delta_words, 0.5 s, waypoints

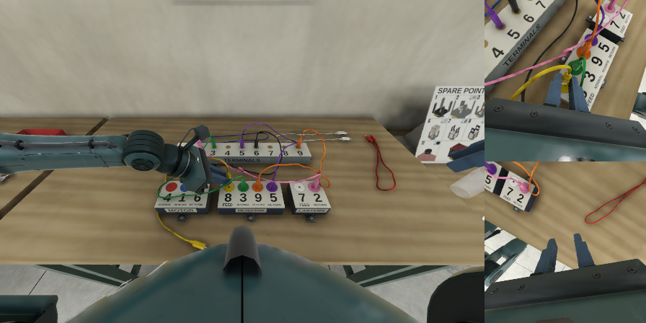R 413 217 216, -23 93 27, 75 0 66, 30. L -47 353 280, 65 72 25, 34 2 -94, 14. Base. Head 0 46. Camera 433, 0 72 70, 100 0 0

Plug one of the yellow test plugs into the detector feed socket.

R right 0 L right 1 down 1 near 5 close 13 B500500500 E501500
